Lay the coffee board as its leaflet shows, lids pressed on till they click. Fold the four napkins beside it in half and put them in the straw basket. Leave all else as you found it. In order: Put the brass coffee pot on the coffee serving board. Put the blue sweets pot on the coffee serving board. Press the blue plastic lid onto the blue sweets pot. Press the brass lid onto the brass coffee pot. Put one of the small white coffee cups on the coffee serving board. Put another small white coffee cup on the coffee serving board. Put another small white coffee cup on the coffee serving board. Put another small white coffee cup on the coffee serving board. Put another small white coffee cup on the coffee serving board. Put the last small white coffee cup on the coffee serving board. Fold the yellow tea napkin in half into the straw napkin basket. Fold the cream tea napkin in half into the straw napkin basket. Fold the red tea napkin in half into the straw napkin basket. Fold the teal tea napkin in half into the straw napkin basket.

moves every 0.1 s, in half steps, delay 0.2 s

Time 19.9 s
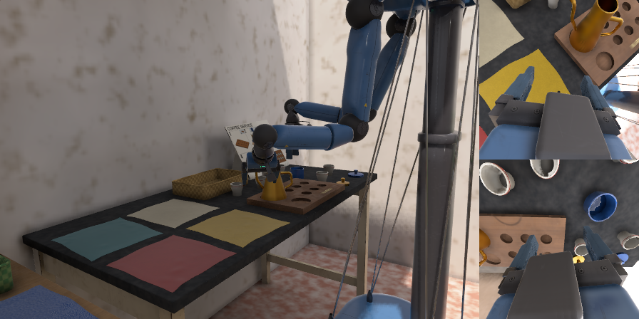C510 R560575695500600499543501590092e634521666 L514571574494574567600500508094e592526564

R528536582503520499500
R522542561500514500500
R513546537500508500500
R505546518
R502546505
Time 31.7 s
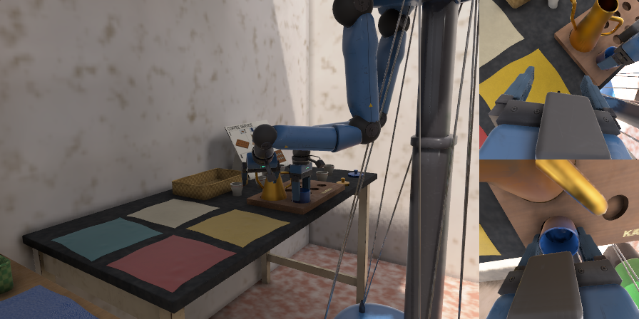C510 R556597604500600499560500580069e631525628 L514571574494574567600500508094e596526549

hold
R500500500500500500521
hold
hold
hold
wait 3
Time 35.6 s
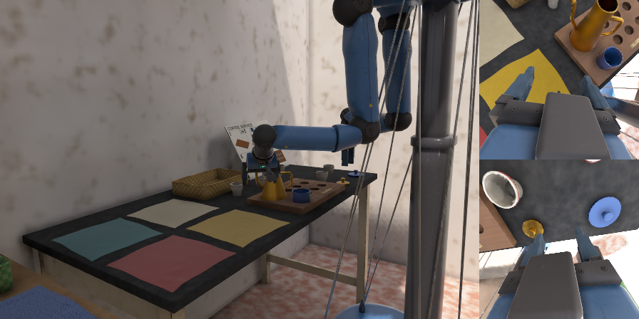C510 R628586700500600499560501580058e653526623 L514571574494574567600500508094e596526549

R554518577
R548524567
R532532544
R514538522500500500497
R504540506
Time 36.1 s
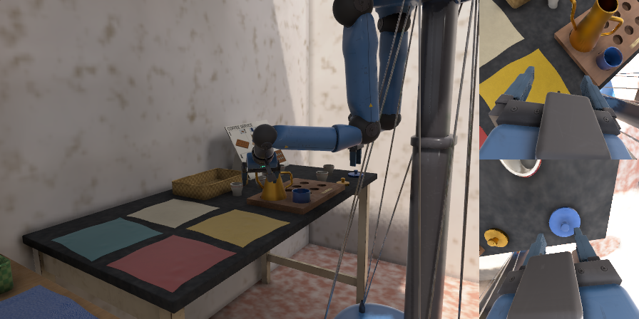C510 R642592719500600500560500580057e649527638 L514571574494574567600500508094e596526549

R499536502
R500528500
R500518500
hold
hold
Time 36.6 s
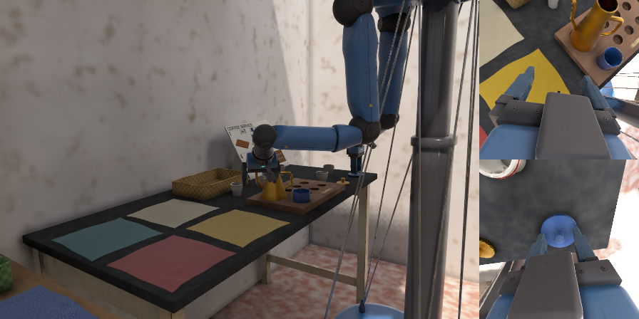C510 R643601720500600500560500580054e649526643 L514571574494574567600500508094e596526549

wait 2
R500502500500500500486
R500506500500500500460
R500504500500500500460
R500500500500500500460
R500498500500500500460
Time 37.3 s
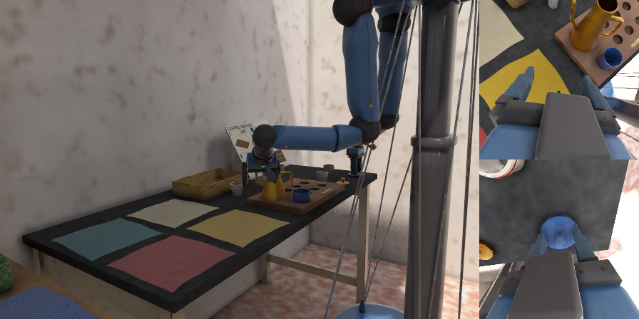C510 R643602720500600500560500580054e648526643 L514571574494574567600500508094e596526549

R500500500500500500464
hold
hold
hold
hold
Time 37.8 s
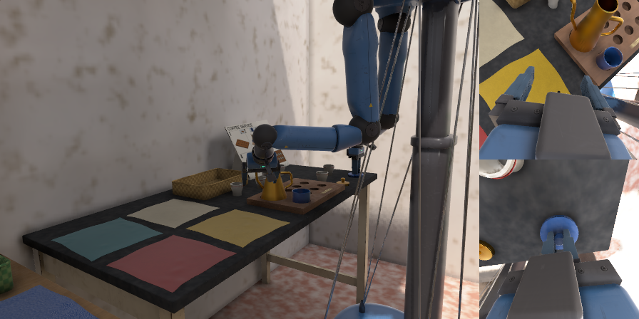C510 R643602721500600500560500580018e648526643 L514571574494574567600500508094e596526549

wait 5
R498492499
R498480499
R500462500
R500448500
R499440497
R494438490
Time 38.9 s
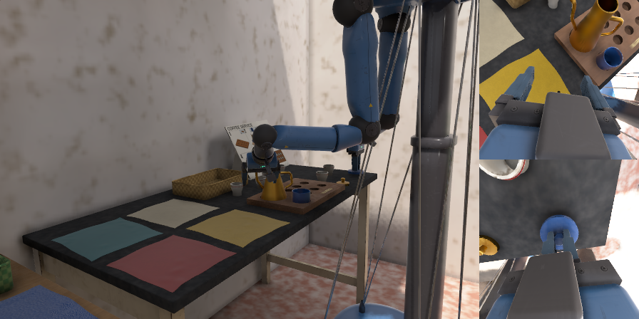C510 R643596720500600500560500580018e649526642 L514571574494574567600500508094e596526549

R480446473
R465458452
R451476435
R445490425500500500500
R444498422
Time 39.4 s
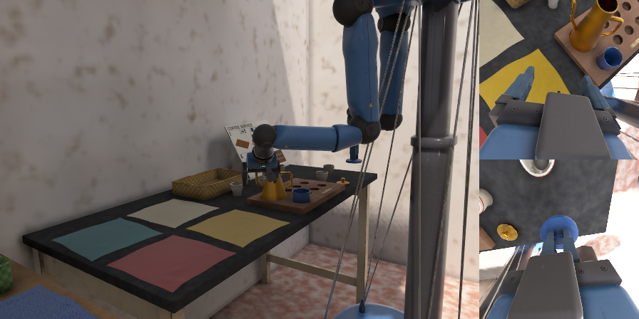C510 R637582713500600500560500580018e649527635 L514571574494574567600500508094e596526549

R443500424
R443500424
R443500424
R441500423
R442498422
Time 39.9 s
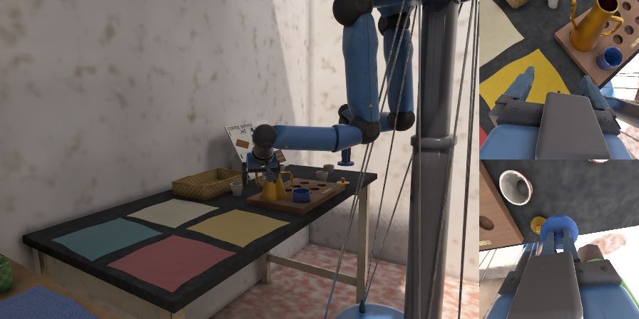C510 R621581691501600501560499580018e655526620 L514571574494574567600500508094e596526549

R442498422
R442500422
R441500423
R443500424
R441500423
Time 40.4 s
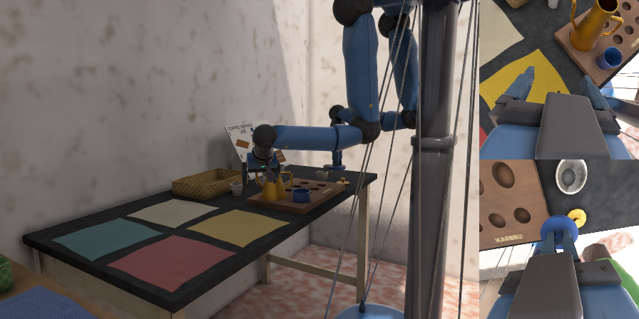C510 R605581670500600501560499580018e666524618 L514571574494574567600500508094e596526549

R441500423
R441498423
R439498423
R440498421
R439498423
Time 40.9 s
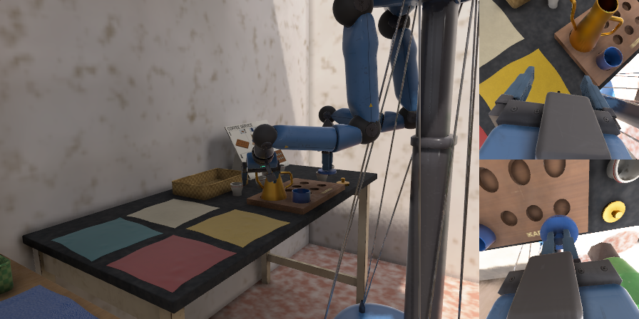C510 R589580649500600501560500580018e667525628 L514571574494574567600500508094e596526549

R439500423
R439500423
R439498423
R440496421
R442498422
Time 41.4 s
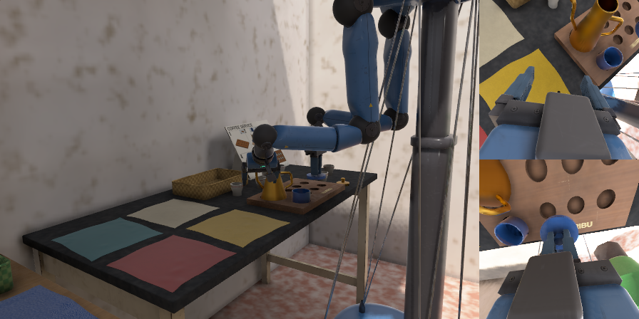C510 R573580628500600500560500580018e654527634 L514571574494574567600500508094e596526549

R441500423500500500500
R447504430
R457510442
R474518466
R490522489
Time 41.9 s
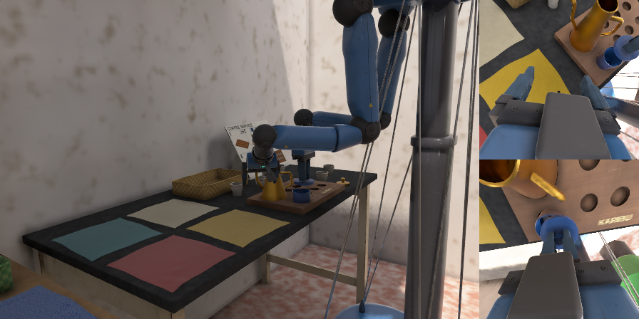C510 R558581607500600501560499580018e636526630 L514572574494574567600500509094e596526549

R500520500
R501512503
R502506501
R500502500
hold
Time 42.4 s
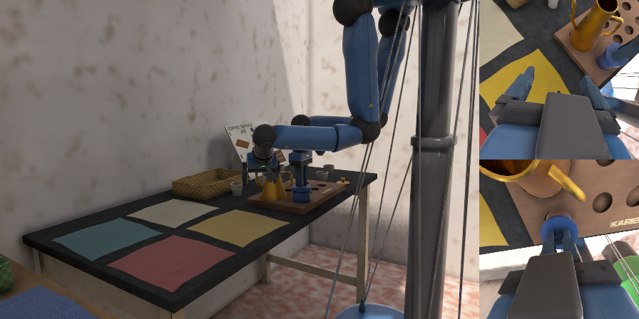C510 R556586604500600500560500580018e632525628 L514571574494574567600500508094e596526549

hold
R500500500
R500502500
R500506500
R500508500
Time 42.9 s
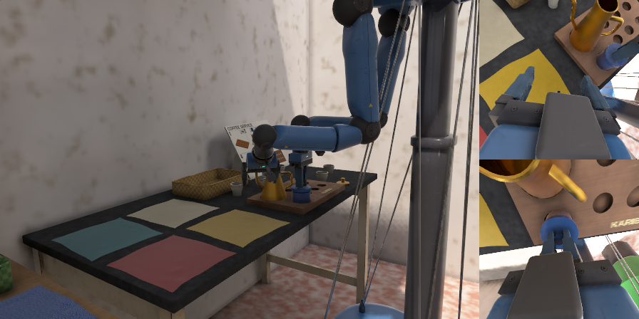C510 R555586604500600500560500580018e632525628 L514571574494574567600500508094e596526549

R500510500
R500510500
R500510500
R500510500
R500512500
